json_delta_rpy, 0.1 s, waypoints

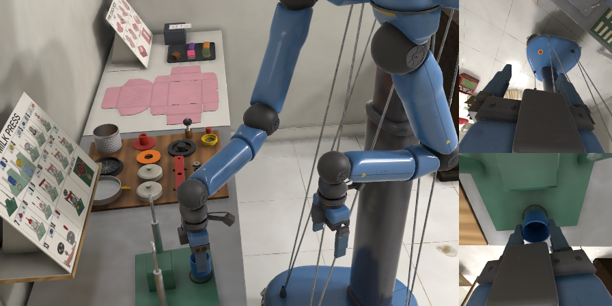R 517 59 69, 0 0 -100, -14 -99 0, 52. L 219 215 154, 0 0 -100, 0 -100 0, 94. Base. Camera 790 1060 1115, -29 -77 -57, -92 39 -5

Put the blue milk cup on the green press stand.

{"right": {"position": {"x": 1.3, "y": -0.3, "z": -15.0}, "rotation": {"roll": 0.1, "pitch": -0.1, "yaw": 0.0}, "grip": 0.45}, "left": {"position": {"x": 0.0, "y": 0.0, "z": -0.2}}, "base": {"forward": 0.3, "left": 0.2, "turn_left": 0.1}}
